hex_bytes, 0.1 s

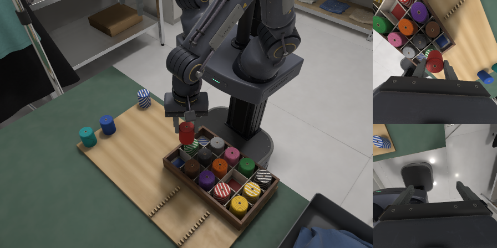R -214 520 1030, 0 100 0, -66 0 75, 110. L -7 625 522, 0 100 0, -100 0 -2, 44. Base. Camera 780, -1 76 65, 100 1 0

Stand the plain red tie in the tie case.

8008008008008008000008BB712800800800800A5F800800800
